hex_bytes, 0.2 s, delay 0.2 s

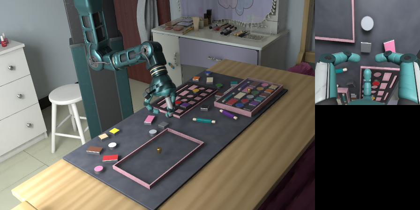R -38 675 1180, 1 100 1, -39 -1 92, 39, tips 0 -28 137, 24 14 136, -24 14 136. Base. Camera 730, -5 47 88, 100 10 0

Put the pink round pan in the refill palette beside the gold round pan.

9FE6407FF7F5807AD1BBB800800800800800800800800800800800800
